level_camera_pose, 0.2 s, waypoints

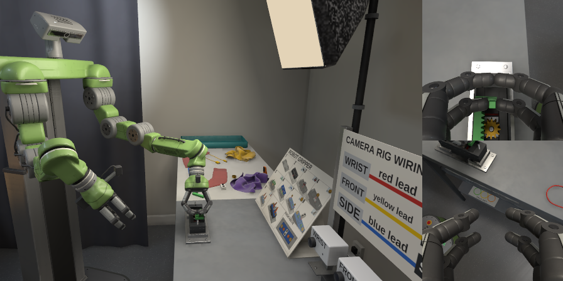R -247 414 721, 47 82 33, 57 0 -82, 34, tips 18 -25 147, 18 25 147, -18 25 147, -18 -25 147. L -43 524 929, 5 83 -55, -100 0 -9, 0, tips 18 8 130, 18 -5 130, -18 -11 131, -18 11 131. Base. Camera 604, 0 25 97, 100 -2 0
R438604430547582533557500418034t500500500i500500500m500500500r500500500 L489631482505583445400500491000t500500500i500500500m500500500r500500500 B500500500

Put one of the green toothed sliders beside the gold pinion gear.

R438603430547582533556501417034 L489632482503585448401497490000t500499499i500501499m500504497r500495498 B500499500
